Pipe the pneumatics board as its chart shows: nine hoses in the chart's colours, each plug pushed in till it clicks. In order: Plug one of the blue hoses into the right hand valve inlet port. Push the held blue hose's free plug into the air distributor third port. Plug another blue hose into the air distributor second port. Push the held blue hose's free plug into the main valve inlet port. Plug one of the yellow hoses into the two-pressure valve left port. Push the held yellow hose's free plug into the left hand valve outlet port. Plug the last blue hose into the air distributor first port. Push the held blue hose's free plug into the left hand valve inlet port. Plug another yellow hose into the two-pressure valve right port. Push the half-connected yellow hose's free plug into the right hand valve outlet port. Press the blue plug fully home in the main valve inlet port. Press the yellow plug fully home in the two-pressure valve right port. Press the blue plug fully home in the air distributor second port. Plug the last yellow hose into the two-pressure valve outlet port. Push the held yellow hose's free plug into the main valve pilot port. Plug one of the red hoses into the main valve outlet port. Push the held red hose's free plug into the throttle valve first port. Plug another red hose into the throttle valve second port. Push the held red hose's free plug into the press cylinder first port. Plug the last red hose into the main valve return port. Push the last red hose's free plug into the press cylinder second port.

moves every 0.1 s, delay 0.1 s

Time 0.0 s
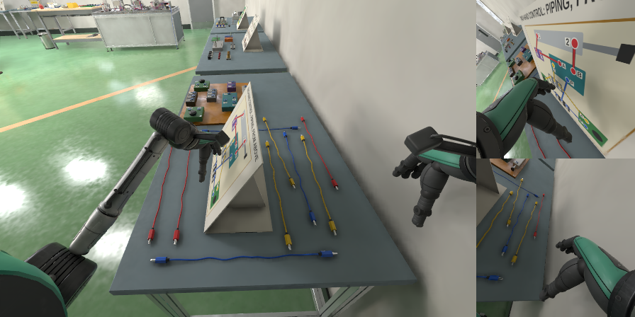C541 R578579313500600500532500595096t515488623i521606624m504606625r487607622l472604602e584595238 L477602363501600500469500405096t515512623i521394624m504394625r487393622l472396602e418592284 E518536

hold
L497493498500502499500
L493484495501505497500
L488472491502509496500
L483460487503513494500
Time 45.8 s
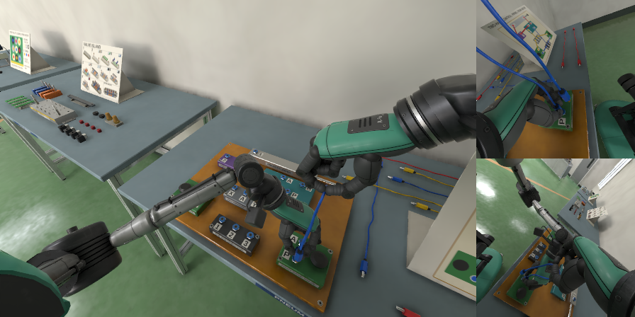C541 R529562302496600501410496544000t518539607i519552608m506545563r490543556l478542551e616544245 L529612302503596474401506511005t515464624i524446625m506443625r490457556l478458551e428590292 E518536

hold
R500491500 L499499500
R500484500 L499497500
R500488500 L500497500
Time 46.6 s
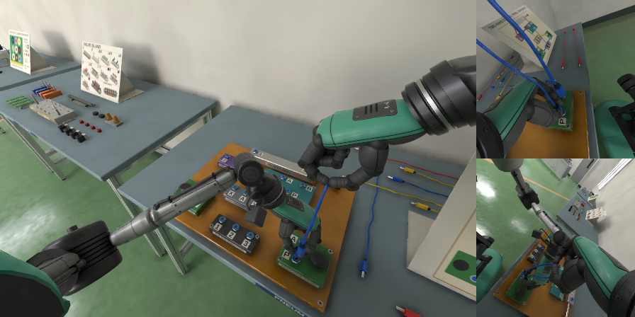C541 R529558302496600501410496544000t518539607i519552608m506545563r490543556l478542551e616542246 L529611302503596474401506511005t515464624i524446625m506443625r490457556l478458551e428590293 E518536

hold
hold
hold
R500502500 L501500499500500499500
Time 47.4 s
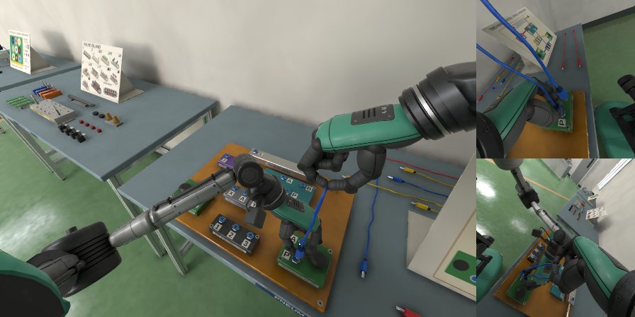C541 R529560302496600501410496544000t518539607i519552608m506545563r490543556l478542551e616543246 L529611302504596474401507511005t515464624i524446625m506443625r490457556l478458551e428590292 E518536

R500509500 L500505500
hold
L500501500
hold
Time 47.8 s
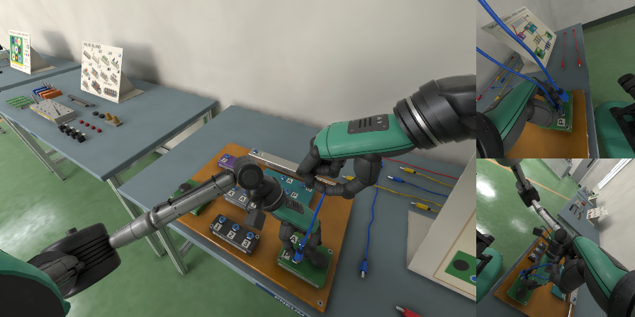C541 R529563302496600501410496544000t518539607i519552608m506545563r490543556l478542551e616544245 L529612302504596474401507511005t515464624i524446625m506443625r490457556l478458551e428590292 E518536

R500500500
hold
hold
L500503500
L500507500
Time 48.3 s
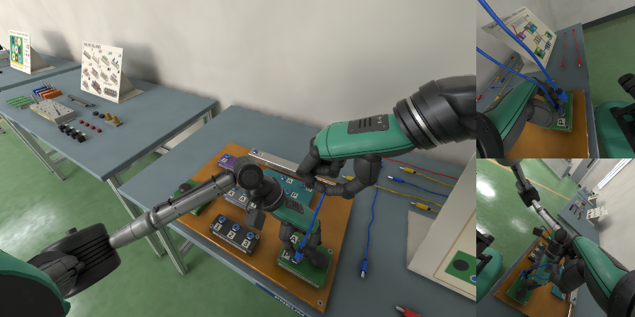C541 R529563302496600501410496544000t518539607i519552608m506545563r490543556l478542551e616544245 L529612302504596474401507511005t515464624i524446625m506443625r490457556l478458551e428590292 E518536

L499510500t500484495m500509495
L499511500
L499511500
L499512500
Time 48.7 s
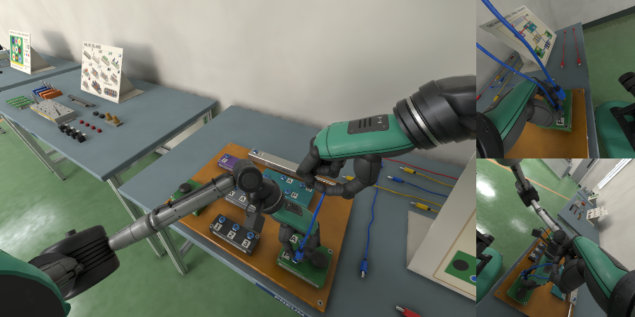C541 R529563302496600501410496544000t518539607i519552608m506545563r490543556l478542551e616544245 L530615302505596474401508511004t515464624i524447625m506443625r490457556l478458551e427591291 E518536

hold
hold
hold
L499508500
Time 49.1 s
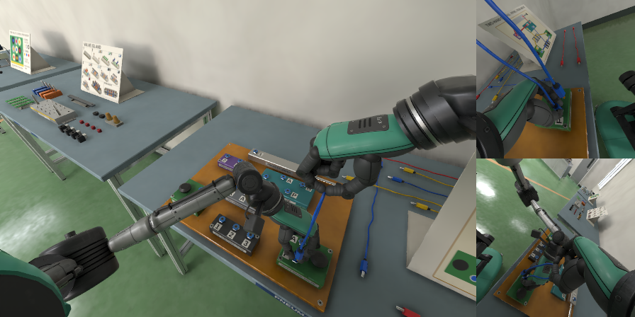C541 R529563302496600501410496544000t518539607i519552608m506545563r490543556l478542551e616544245 L530616302505596474401508511004t515464624i523447625m506443624r490457556l478458551e427591291 E518536

hold
hold
L499504500
L500500500
L500498501
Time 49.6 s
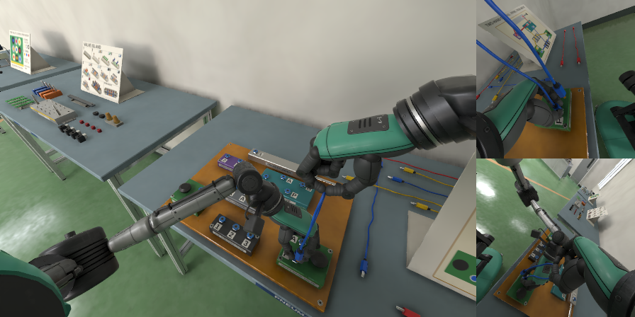C541 R529563302496600501410496544000t518539607i519552608m506545563r490543556l478542551e616544245 L529616302505596474401508511004t515464624i523447625m506443624r490457556l478458551e427591291 E518536

hold
L500498500
Lt499484494i498506498m500509497
hold
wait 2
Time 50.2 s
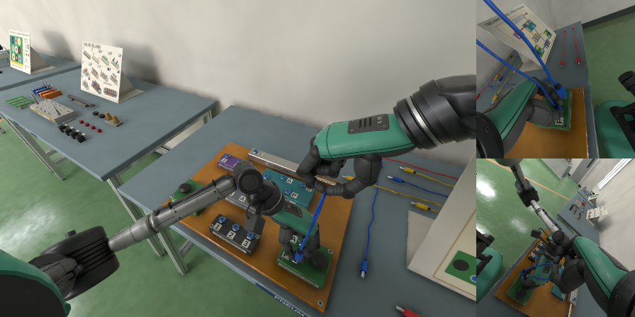C541 R529563302496600501410496544000t518539607i519552608m506545563r490543556l478542551e616544245 L529615301504596474401507511005t515464624i523446625m507443625r490457556l478458551e427591291 E518536

hold
hold
L500498500
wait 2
L500499500t499492497i500503499m500504498
Lt500499500i500499500m500501500
Lt500501500m500499500
Lt500501500i499498500m500498500
Lt500502500i500498500m500498500
Lt500502500i500497500m500497500
Lt500508500i500490500m500492500r500502504l500501503
Lt500508500i500488500m500491500
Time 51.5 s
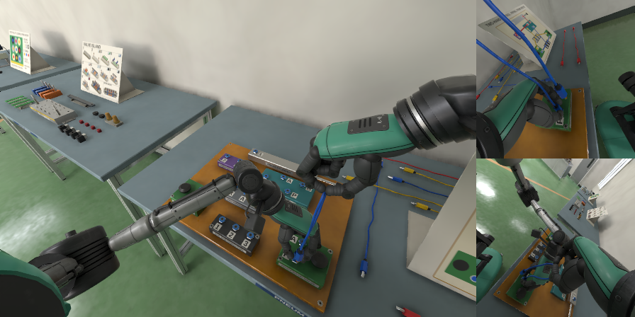C541 R529563302496600501410496544000t518539607i519552608m506545563r490543556l478542551e616544245 L529615302504596474401507511011t515468625i523443625m507440626r490457556l478458551e427591291 E518536

Li501491500r500502507l501502506
Lr500500504l500501504
L500501500r500500504l500500503
Ll500500502
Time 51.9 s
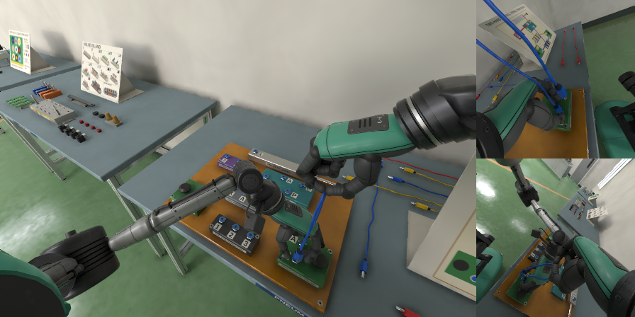C541 R529563302496600501410496544000t518539607i519552608m506545563r490543556l478542551e616544245 L529615302504596474401507511029t515475625i524432625m507431626r490459562l478460556e427591291 E518536

L500501499r500500502
Lr500500502
Ll501500501
Lr500501501
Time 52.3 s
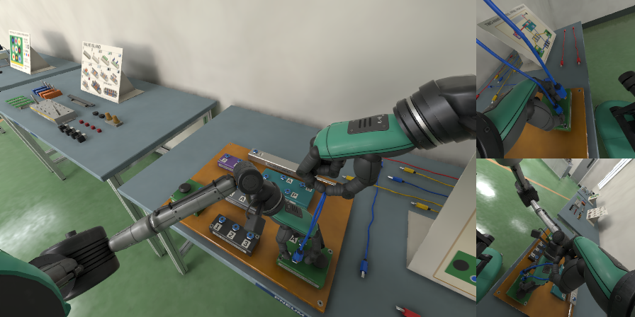C541 R529563302496600501410496544000t518539607i519552608m506545563r490543556l478542551e616544245 L529616301504596474401507511029t515476625i524432625m507431626r490459565l478460558e427591291 E518536

L499496501r500501501
L498489503l500501501
L498488504
L499493502
hold
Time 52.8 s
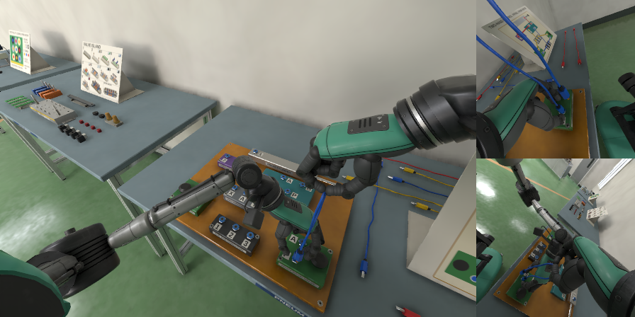C541 R529563302496600501410496544000t518539607i519552608m506545563r490543556l478542551e616544245 L529612303504596474401507511029t515476625i524432625m507431626r490460566l478461560e427590292 E518536

hold
hold
Lt500494500i500505500m499506500
hold
Lt500494500i500505500m500506500
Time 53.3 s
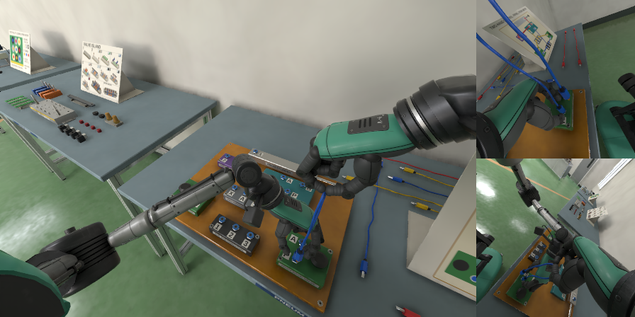C541 R529563302496600501410496544000t518539607i519552608m506545563r490543556l478542551e616544245 L529612303504596474401507511024t515473625i524434625m506434626r490460566l478461560e427590292 E518536

Lt500495500i500505500m500506500
Lt500495500i500505500m500506500
Lt500495500i500505500m500506500
Lt500495500i500506500m500506500
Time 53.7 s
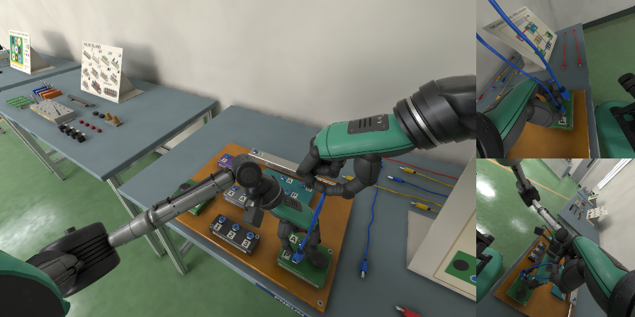C541 R529563302496600501410496544000t518539607i519552608m506545563r490543556l478542551e616544245 L529612303504596474401507511011t515467625i524440626m506441626r490460566l478461560e427590292 E518536

Lt500495500i500506500m500501499
Lt500494500i500506500
Lt500496499i499502499m500504498
Lt501492497i499504498m500507498r500500498l501499498
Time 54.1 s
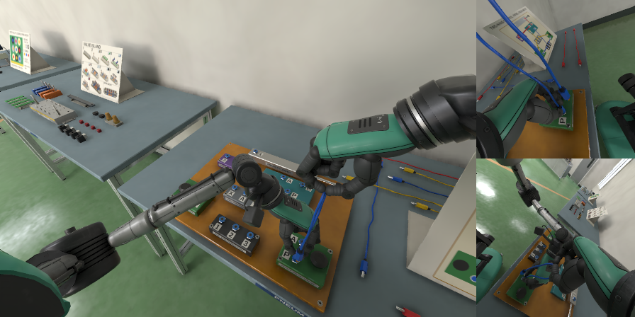C541 R529563302496600501410496544000t518539607i519552608m506545563r490543556l478542551e616544245 L529612303504596474401507511004t515463625i525445626m506442625r490460566l478461560e427590292 E518536

Lr500500497
Lt501491497i499505498m499508498l501500497
Lt500490497i498505498m499508497r500500497l500500498
Lt501489497i498506498m499508497r500500497l500500498
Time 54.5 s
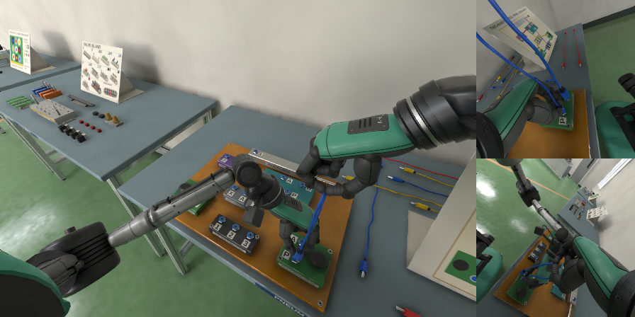C541 R529563302496600501410496544000t518539607i519552608m506545563r490543556l478542551e616544245 L529612303504596474401507511001t516461624i524446625m506444626r490460563l479461557e427590292 E518536

Lt501489496m500509496r500500497l500500498
Lt501488496i499507498l500499498
Lt501487495m500510495r500499498l500499498
Lt501486495i498508497r500499498
Lt501485494m499511495r500499498l500499498
hold
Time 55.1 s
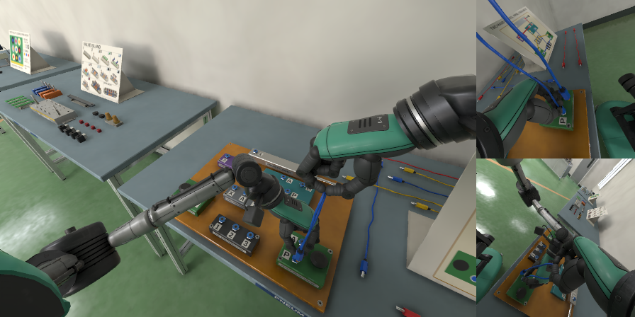C541 R529563302496600501410496544000t518539607i519552608m506545563r490543556l478542551e616544245 L529612303504596474401507511000t516460624i524446626m507444626r490459559l478459553e427590292 E518536

L499503500t501484494i498508497m499512495r500499498l500499498
L499506500
L498509500
L498512500r500499499
L498513500
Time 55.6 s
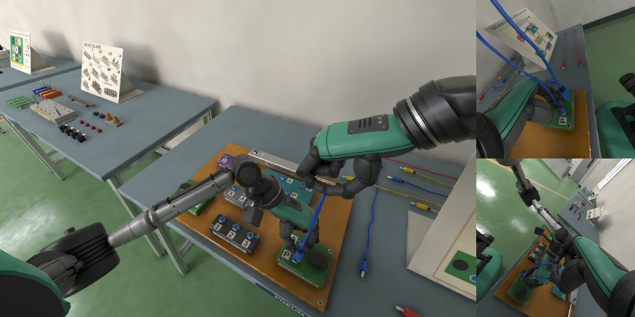C541 R529563302496600501410496544000t518539607i519552608m506545563r490543556l478542551e616544245 L529612303505596474401508511000t516459624i525446626m507444627r490458557l478458551e427590292 E518536

R500500501
hold
hold
L498507500t500490496i498507497m499510495
L498502500t499501499i499498499m500501497r500501504l501501503
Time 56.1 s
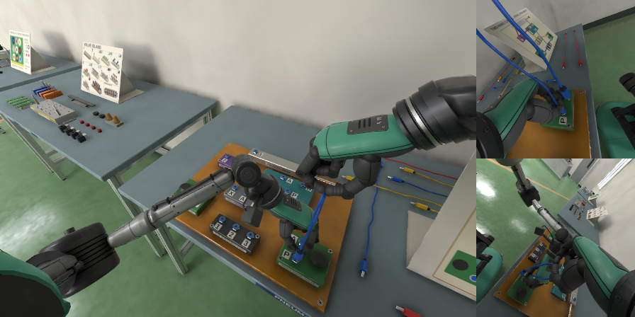C541 R529563302496600501410496544000t518539607i519552608m506545563r490543556l478542551e616544245 L529612303505596474401509511000t516457623i525446626m507444627r490458556l478458551e427590292 E518536

L499501500t499514501i499492499m500491498r500502508l501503505
Lt499519502i500486500m500488499l500502504
Lt499520502i500486500m500487500l500501502
L499500499i500491501m500494501r500500502l500500502
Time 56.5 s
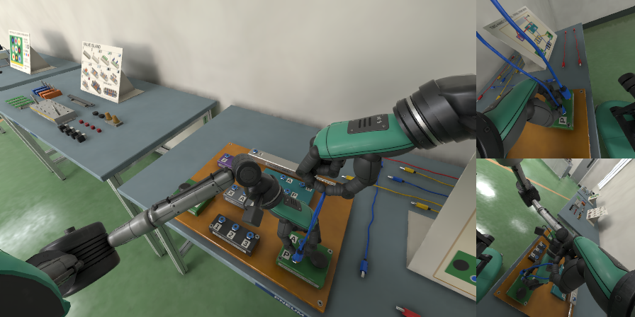C541 R529563302496600501410496544000t518539607i519552608m506545563r490543556l478542551e616544245 L529612303504596474401507511013t516466623i524439625m507437625r490460563l479461556e427590292 E518536

Lt500503500i499497500m500498500r500500502
hold
L500499500t500498500i500501500l500500502
L500496501
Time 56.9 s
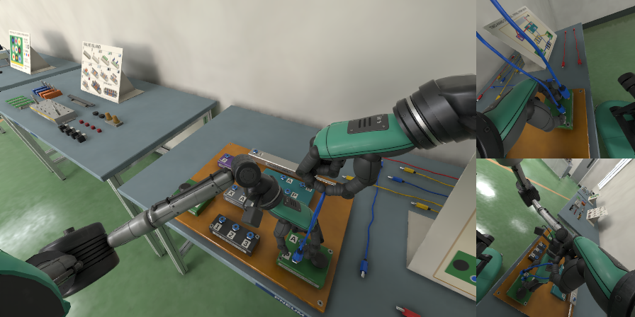C541 R529563302496600501410496544000t518539607i519552608m506545563r490543556l478542551e616544245 L528612303504596474401507511030t515476624i523431625m507431625r490460566l478461558e427590292 E518536

L500492503
L500487505
L499483508500499500500
L493484513499496500500
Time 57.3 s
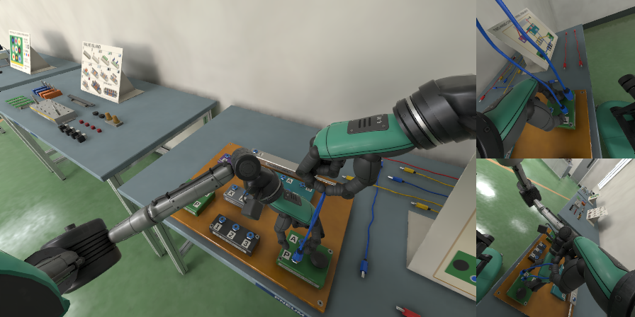C541 R529563302496600501410496544000t518539607i519552608m506545563r490543556l478542551e616544245 L528608304504596474401507511029t515475624i524431625m507431625r490460566l478461559e428589293 E518536

R499501502500501499500 L486487519498492501500
R494503507500506499500 L480490524498489501500
R490504511500511499500 L477492527499487501500
R487506514499515499500 L475493528498485501500
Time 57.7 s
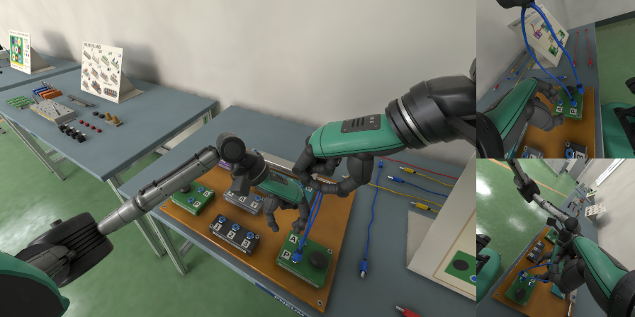C541 R527564304497600501413497549000t518539607i519552608m506545563r490543556l478542551e615544246 L522603313507596472400506497029t515475624i524431625m507431625r490460566l478461559e424586295 E518536

R486507517499517499500 L475494526498485501500
R486508518500517499500 L476496521498486502500
R486508517500517499500 L478497516498486502500
R486508517500518499500e487495519 L479499511498486501500
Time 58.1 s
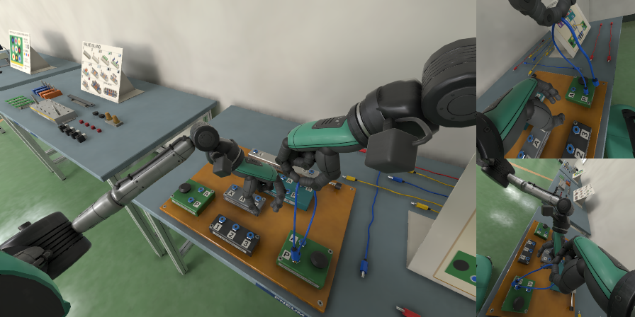C541 R522567311499600501428499569000t518539607i519552608m506545563r490543556l478542551e611544253 L512600324511595471403504475029t515475624i524431625m507431625r490460566l478461559e415583293 E518536

R485507518500518499500 L480500508499486501500
R485507518500517498500 L480501506499486502500
R486507517500517498500 L481500505498487502500e481491491
R489506513500514499500 L486500504498490501500
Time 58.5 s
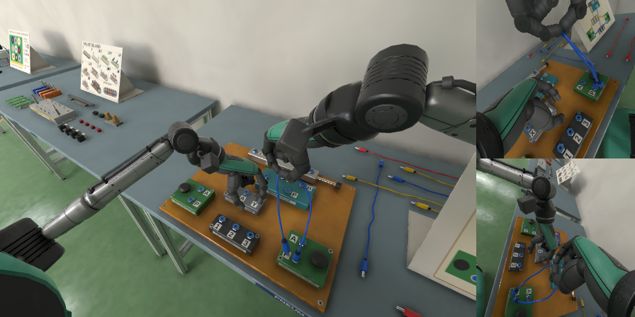C541 R515570319501600500448500586000t518539607i519552608m506545563r490543556l478542551e604542262 L503600327516595472411501455029t515475624i524431625m507431625r490460566l478461559e407581288 E518536

R492504509500509500500 L491500503499493500500
R497502505500505500500
L499500500
hold
